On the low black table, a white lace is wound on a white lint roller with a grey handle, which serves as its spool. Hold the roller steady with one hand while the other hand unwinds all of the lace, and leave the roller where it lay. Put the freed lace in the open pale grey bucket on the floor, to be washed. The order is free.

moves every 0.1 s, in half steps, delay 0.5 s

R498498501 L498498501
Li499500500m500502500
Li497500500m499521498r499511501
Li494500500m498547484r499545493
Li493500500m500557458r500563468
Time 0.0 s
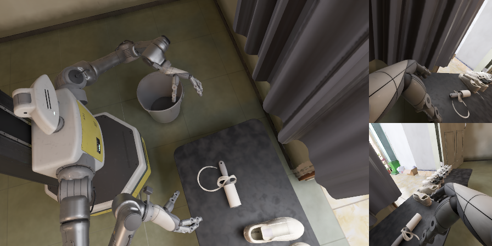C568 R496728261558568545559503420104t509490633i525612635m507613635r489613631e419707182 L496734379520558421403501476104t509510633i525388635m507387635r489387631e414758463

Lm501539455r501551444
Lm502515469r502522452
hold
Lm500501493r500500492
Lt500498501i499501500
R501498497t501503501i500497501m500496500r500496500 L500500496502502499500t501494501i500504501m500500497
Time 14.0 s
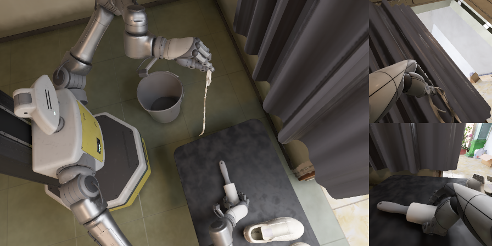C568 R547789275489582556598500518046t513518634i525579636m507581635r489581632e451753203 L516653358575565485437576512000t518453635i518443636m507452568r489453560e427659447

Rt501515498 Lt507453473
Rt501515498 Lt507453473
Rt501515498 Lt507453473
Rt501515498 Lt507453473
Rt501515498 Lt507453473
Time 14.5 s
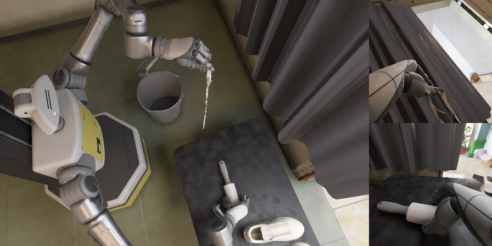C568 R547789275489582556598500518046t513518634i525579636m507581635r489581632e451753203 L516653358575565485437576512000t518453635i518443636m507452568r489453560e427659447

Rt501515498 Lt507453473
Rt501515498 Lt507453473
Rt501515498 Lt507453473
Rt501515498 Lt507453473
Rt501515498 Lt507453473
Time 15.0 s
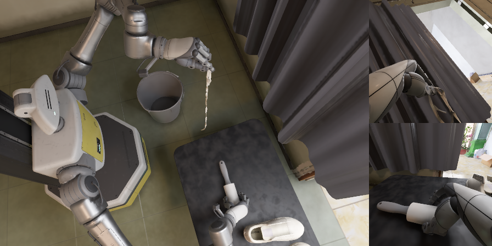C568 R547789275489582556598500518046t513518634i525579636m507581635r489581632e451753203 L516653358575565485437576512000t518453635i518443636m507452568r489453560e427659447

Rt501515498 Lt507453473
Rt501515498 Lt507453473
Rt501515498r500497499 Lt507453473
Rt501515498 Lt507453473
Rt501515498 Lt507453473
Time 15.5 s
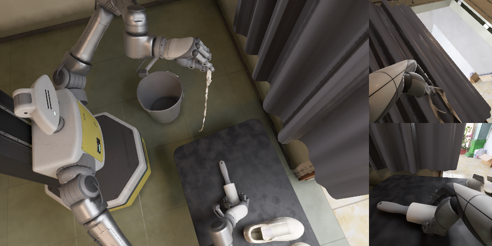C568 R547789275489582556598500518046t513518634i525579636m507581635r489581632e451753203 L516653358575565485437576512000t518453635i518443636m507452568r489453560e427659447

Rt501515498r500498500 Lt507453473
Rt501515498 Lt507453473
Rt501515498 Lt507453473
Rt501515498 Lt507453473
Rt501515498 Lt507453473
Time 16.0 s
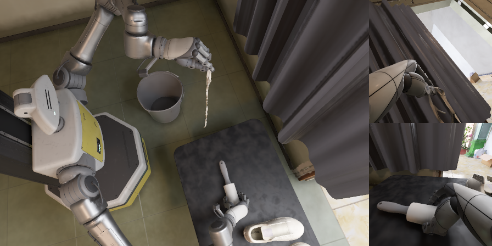C568 R547789275489582556598500518046t513518634i525579636m507581635r489581631e451753203 L516653358575565485437576512000t518453635i518443636m507452568r489453560e427659447

Rt501515498 Lt507453473
Rt501515498 Lt507453473
Rt501515498 Lt507453473
Rt501515498 Lt507453473
Rt501515498 Lt507453473
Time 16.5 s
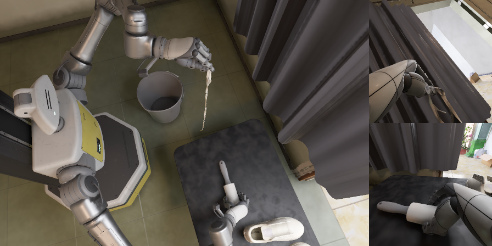C568 R547789275489582556598500518046t513518634i525579636m507581635r489581632e451753203 L516653358575565485437576512000t518453635i518443636m507452568r489453560e427659447

Rt501515498 Lt507453473
Rt501515498 Lt507453473
Rt501515498 Lt507453473
Lt507453473
Lt507453473
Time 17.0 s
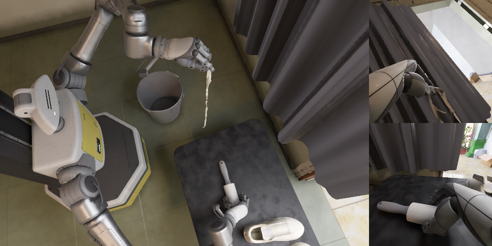C568 R547789275489582556598500518046t513518634i525579636m507581635r489581632e451753203 L516653358575565485437576512000t518453635i518443636m507452568r489453560e427659447

Lt507453473
Lt507453473
Lt507453473
Lt507453473
Lt507453473
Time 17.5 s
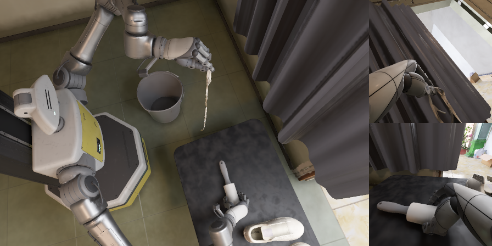C568 R547789275489582556598500518046t513518634i525579636m507581635r489581632e451753203 L516653358575565485437576512000t518453635i518443636m507452568r489453560e427659447

Lt507453473
Lt507453473
Lt507453473
Lt507453473
Lt507453473
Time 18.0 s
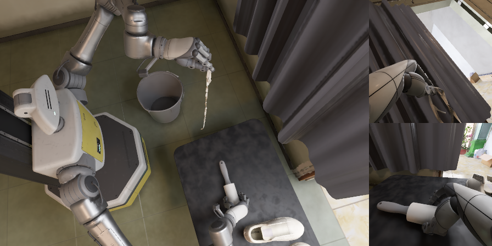C568 R547789275489582556598500518046t513518634i525579636m507581635r489581632e451753203 L516653358575565485437576512000t518453635i518443636m507452568r489453560e427659447

Lt507453473
Lt507453473
Lt507453473
Lt507453473
Lt507453473
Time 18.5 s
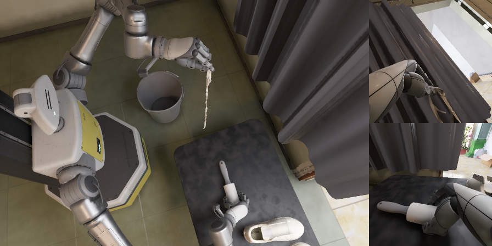C568 R547789275489582556598500518046t513518634i525579636m507581635r489581632e451753203 L516653358575565485437576512000t518453635i518443636m507452568r489453560e427659447

Lt507453473
Lt507453473
Lt507453473
Lt507453473
Rt502513498m500495499 Lt507453473
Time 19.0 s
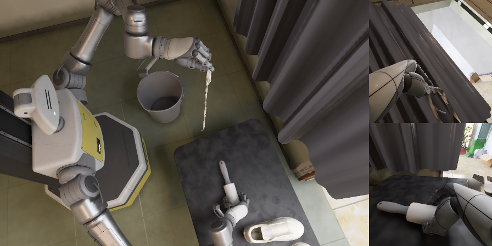C568 R547789275489582556598500518046t513518634i525579636m507581635r489581632e451753203 L516653358575565485437576512000t518453635i518443636m507452568r489453560e427659447

Rt501506500i500497500m500498500r500499500 L496498502t507453473
Rt500499500i500501500m500501500r500501500 L494498505501500502500t507453473
L488498513500500504500t507453473
Ri500501500m500501500r500501500 L485498519499500507500t507453473
Rt500499500i500501500m500501500r500501500 L479496524498500510500t507453473
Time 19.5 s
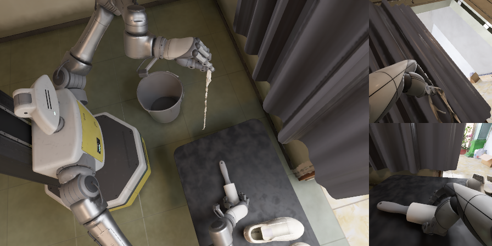C568 R547789275489582556598500518046t513518634i525579636m507581635r489581632e451753203 L516653358575565485437576512000t518453635i518443636m507452568r489453560e427659447

Ri500502500m500502500r500502500 L475496530497500513500t507453473
Rt499495500i500507500m500505500r500506500 L469496536496502515500t507453473
Rt499493500i500510500m500508500r500509500 L464496545497502517500t507453473i510545470
R500490500t499492500i500511500m500510500r500511500 L458496550496500520500t507453473
R499480498t499491500i500511500m500510500r500511500 L455496554496500520500t507453473
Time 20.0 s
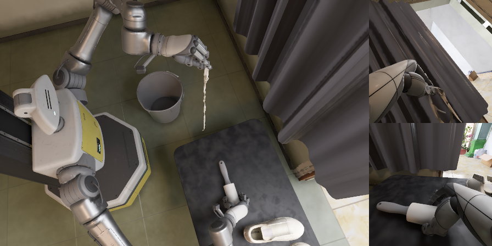C568 R547789275489582556598500518050t513516634i525580636m507583636r489582632e451753203 L513653361572568485433574512000t518453635i518443636m507452568r489453560e425659449

R498464492t499491500i500511500m500511500r500510500 L449496564497500521500t507453473
R497452486t498490499i500511499m500511499r500510499 L444496571497500524500t507453473
R494444483t498490499i500510499m500511499r500510499 L439496574497500524500t507453473
R490440480t498490499i500507501m500510500r500510500 L436496577497498524500t507453473
R483434471i500507500m500507500r500508500 L433496581497498526500t507453473
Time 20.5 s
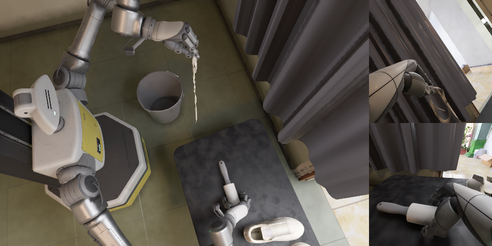C568 R547788275489582556598500518069t511508634i525593636m507593636r489594632e451753203 L504653372561577482423563510000t518453635i518443636m507452568r489453560e417660456

R477430460r500504500 L434496583498498528500t507453473e444508526
R475430459 L435496580500498527500t507453473
R477438463 L438496576499498525500t507453473
R482454473 L444498571499496525500t507453473
R489470483 L448498566499496525500t507454473
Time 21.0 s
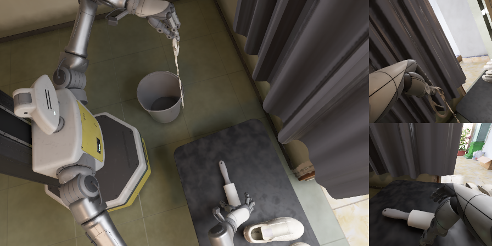C568 R545774271490582556598500518103t509491633i525609635m507610635r489611631e450745199 L487653392543588480411545507000t518453635i518443636m507452568r489453560e403663466

R494484492 L454498559501496524500t507454473
L458500555501496524500t507454473
R500496500 L463506548500496522500t507453473
L469514540502496521500t507453473
L474532533503496519500t507454473
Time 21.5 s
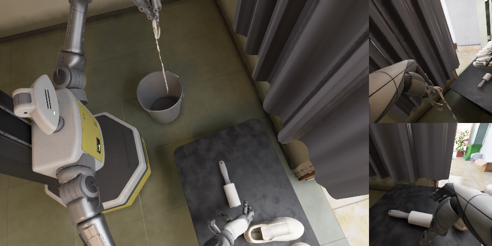C568 R540759261490582556598500518104t509490633i525612635m507612635r489613631e444735192 L469653412522595479403524505000t518453635i518443636m507452568r489453560e389666472

L480554526502496517500t507454473
L484576522501496515500t507454473e463524516
L489592514502498513500t507454473
L493600508500498509500t507454473
L496604504499498507500t507454473
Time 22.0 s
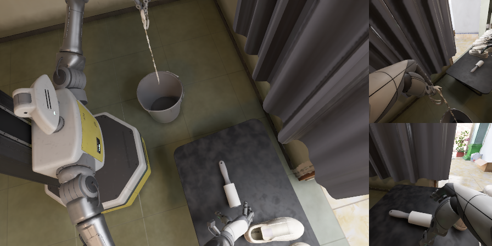C568 R540757260489582556598500518104t509490633i525612635m507612635r489613631e443734192 L459655425503598479400503501000t518453635i518443636m507452568r489453560e384667474

L497602504t507454473
L498602501t507454473
L498602501500500500500t507454473
L498602501t507454473
L500602500t507454473
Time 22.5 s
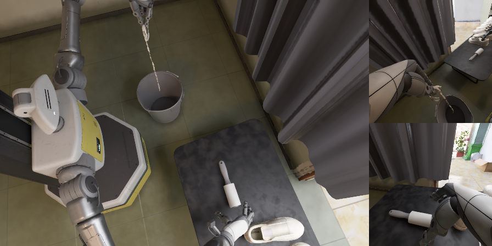C568 R540757260489582556598500518104t509490633i525612635m507612635r489613631e443734192 L455679429492598480400492499000t518453635i518443636m507452568r489453560e374674478

L498600501t507454473
L498602501t507454473
L498604501t507454473
L500602500t507454473
L500600500t507454473e502510504
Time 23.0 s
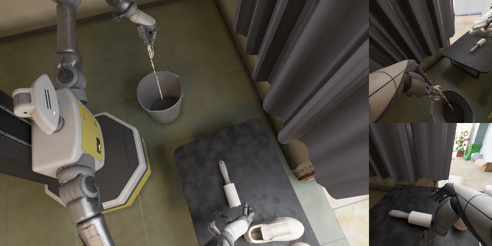C568 R540757261489582556598500518104t509490633i525612635m507612635r489613631e443734192 L455708430491598480401490498000t518453635i518443636m507452568r489453560e363681480

L502600499t507454473e512514505
L504598498t507454473e521520507
L506602499t507454473e527522509
L508604498t507454473e534528510
L508602498t507454473
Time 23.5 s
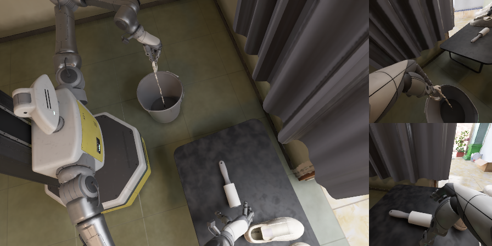C568 R540757261489582556598500518104t509490633i525612635m507612635r489613631e443734192 L455737430490597480401490499000t518453635i518443636m507452568r489453560e359685481

L510600497t507454473
L512602496t507454473
L512604496t507454473
L512602496t507454473
L512600496t507454473
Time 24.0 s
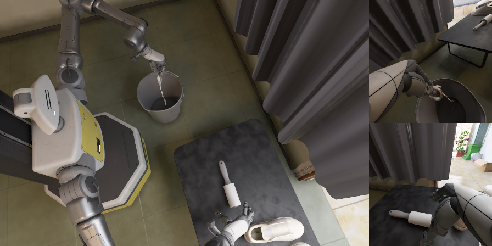C568 R540757261489582556598500518104t509490633i525612635m507612635r489613631e444734192 L457766429490597480401490499000t518453635i518443636m507452568r489453560e365691483

L513602498t507454473
L511604499t507454473
L508602498t507454473
L507600496t507454473e534566492
L505592497t507454473e529562490
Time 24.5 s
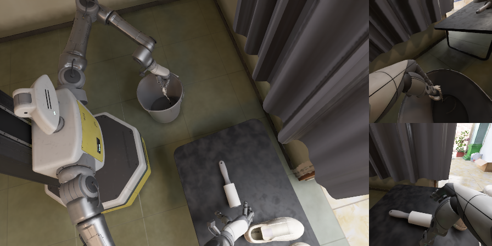C568 R540757261490582556598500518104t509490633i525612635m507612635r489613631e444734192 L460795428490597480401490499000t518453635i518443636m507452568r489453560e377704485

L504578500t507454473e520556490
L501558502t507454473e512542492
L501536502t507454473
R497498499 L500518500t507454473
Lt507454473
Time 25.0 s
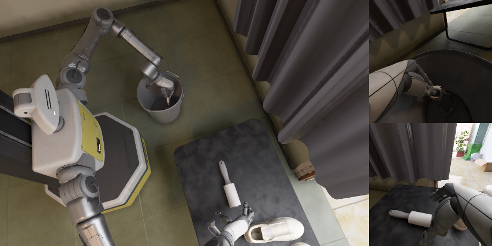C568 R540757260490582556598500518104t509490633i525612635m507612635r489613631e443734192 L463824427490597480401490499000t518453635i518443636m507452568r489453560e387722484

L500498500500498500500t507454473
Lt507454473
Lt507454473
Lt507454473
Lt507454473
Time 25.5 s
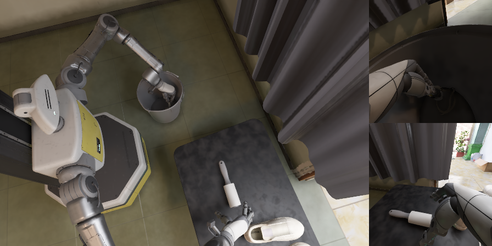C568 R539758260489582556598500518104t509490633i525612635m507612635r489613631e443734192 L463836427490598480401490499000t518453635i518443636m507452568r489453560e391732482

Lt507454473
Lt507454473
Lt507454473
Lt507454473
Lt507454473
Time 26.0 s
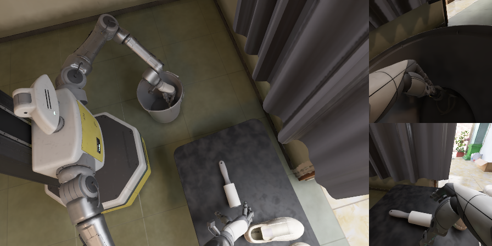C568 R539758260489582556598500518104t509490633i525612635m507612635r489613631e443734192 L463836427490597480401490498000t518453635i518443636m507452568r489453560e391732482

Lt507454473
Lt507454473
Lt507454473
Lt507454473
Lt507454473
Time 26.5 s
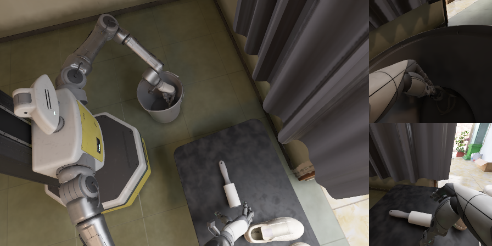C568 R539757260489582556598500518104t509490633i525612635m507612635r489613631e443734192 L463835427490597480401490498000t518453635i518443636m507452568r489453560e391732482

Lt507454473
Lt507454473
Lt507454473
Lt507454473
Lt507454473
